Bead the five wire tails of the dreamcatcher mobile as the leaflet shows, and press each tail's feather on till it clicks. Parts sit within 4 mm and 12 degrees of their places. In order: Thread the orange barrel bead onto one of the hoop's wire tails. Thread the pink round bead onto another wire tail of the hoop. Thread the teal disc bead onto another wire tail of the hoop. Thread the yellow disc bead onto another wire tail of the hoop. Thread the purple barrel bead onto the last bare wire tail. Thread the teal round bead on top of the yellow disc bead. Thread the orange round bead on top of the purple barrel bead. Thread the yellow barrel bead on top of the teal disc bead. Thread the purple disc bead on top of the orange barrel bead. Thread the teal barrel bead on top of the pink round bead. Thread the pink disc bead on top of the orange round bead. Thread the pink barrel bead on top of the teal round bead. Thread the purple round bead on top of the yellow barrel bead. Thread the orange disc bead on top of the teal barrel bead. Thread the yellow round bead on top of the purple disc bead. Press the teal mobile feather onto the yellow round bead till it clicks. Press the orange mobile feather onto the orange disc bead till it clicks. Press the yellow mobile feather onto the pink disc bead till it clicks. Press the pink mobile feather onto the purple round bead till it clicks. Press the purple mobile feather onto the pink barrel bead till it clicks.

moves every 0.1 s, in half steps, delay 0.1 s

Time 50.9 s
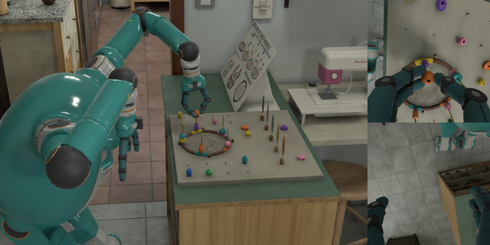C528 R462692560500600500510500599126t500425646i512574647m488574647e438654492 L512723691512599500597488522012t500516645i512487647m488487646e460653750

L500536500
L500524500t500494498i500505499m500504498
L500512500
Lm500505498
Lt500494498i500505498
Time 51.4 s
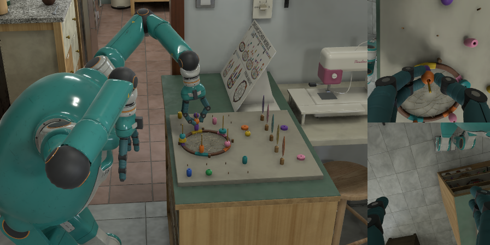C528 R462692560500600500510500599126t500425646i512574647m488574647e438654492 L512730692512599500597488521011t500515645i512487647m488487646e462654750

hold
Lt500495499i500504499m500504499
L500498500t500498500i500501500m500501500
L500496500t500501500i500499500m500499500
L500484500t500502500i500498500m500498500
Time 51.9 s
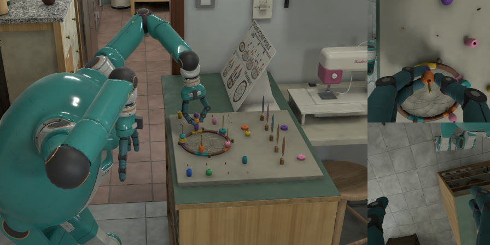C528 R462692560500600500510500600126t500425646i512574647m488574647e438654492 L511730692512599500597488522012t500516645i512487647m488487646e462654750

L500470500t500503500i500497500m500497500
L499456502t500504500i500496500m500496500
L497448508500500503500t500508500i500489500m500491500
L490444525501500506500t500506500i500491499
L479446542500500507500t500504500
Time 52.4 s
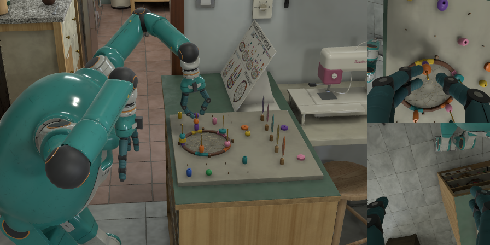C528 R462692560500600500510500600126t500425646i512574647m488574647e438654492 L511721692512599500597488522022t500521646i512482647m488482646e459654751

L470478562500500507500
L466514574501500508500t500501500
L464540577501500508500
L464550573503498507500
L469552564501498506500
